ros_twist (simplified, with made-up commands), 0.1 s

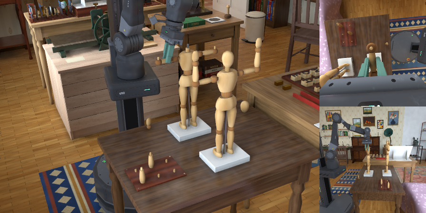R 509 86 1105, 5 -26 -97, -98 -18 0, 17. Base. Camera 1894 -256 1638, -87 19 -46, 24 97 -5

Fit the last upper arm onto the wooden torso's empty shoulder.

twist: {linear: {x: -0.004, y: 0.023, z: 0.000}, angular: {x: 0.00, y: 0.00, z: 0.00}}
gripper: {position: 0.008}
cmd_vel: {linear: {x: 0.000, y: 0.000}, angular: {z: 0.00}}
